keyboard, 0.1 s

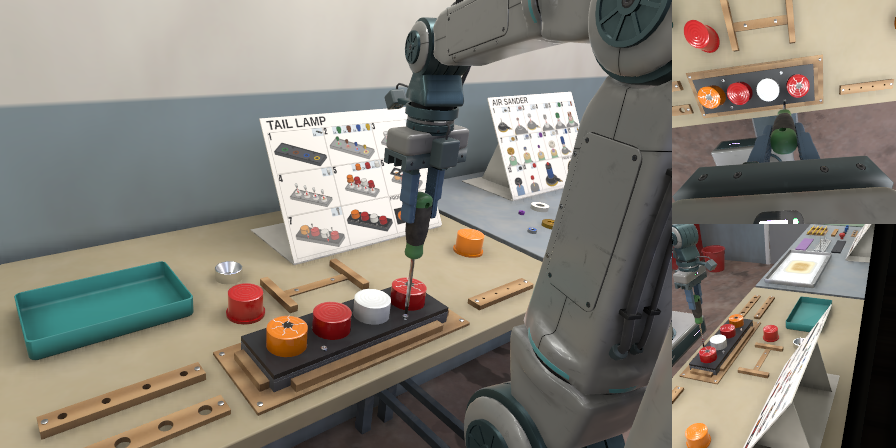R 136 269 690, 1 100 0, 84 -1 54, 31. Base. Camera 1351, 2 40 92, 100 -6 0

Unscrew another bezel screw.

> e13 x31
